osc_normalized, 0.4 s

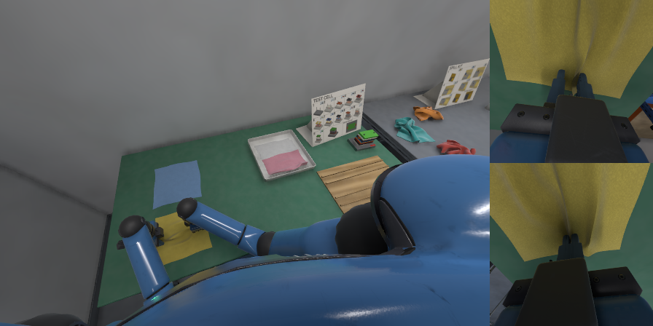R 360 114 814, 0 0 -100, 100 0 0, 3. L 350 300 813, 0 1 -100, -100 -1 0, 24. Base. Head -17 54. Camera 97 -22 1613, 56 -17 -81, -30 -95 0

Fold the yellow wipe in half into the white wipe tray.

[0.000, 0.000, 0.000, 0.000, 0.000, 0.000, 0.89, 0.018, 0.000, 0.000, 0.001, 0.004, 0.003, 0.61, 0.000, 0.000, 0.000, 0.000, 0.000]
